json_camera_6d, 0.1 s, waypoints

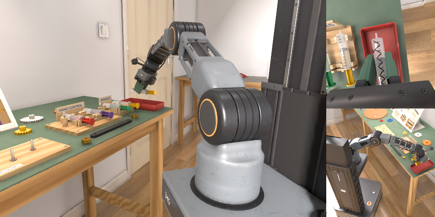R -113 -91 1079, -45 78 43, 47 -20 86, 20. Base. Camera 259, 1 -97 -24
{"arm": {"position": [-0.113, -0.091, 1.079], "rotation": [-0.758, -0.590, 0.276, 0.469, -0.200, 0.860], "gripper": 0.020}, "base": [0.000, 0.000, 0.000]}

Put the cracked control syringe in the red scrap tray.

{"arm": {"position": [-0.112, -0.084, 1.083], "rotation": [-0.761, -0.590, 0.271, 0.466, -0.206, 0.860], "gripper": 0.014}, "base": [-0.001, 0.000, 0.000]}
